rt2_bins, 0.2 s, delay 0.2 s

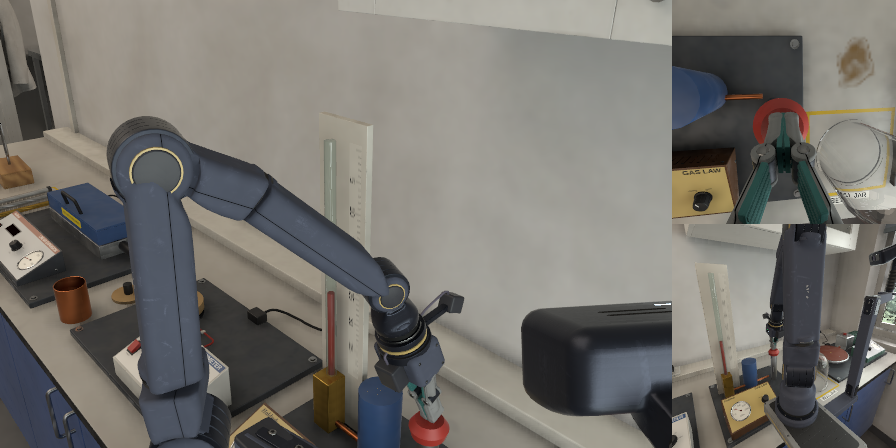R 412 -99 1060, 34 -11 -93, 1 -99 12, 0. Camera -118 -492 1632, 61 67 -42, 74 -67 0

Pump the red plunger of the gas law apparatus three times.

0 128 128 154 128 128 128 255
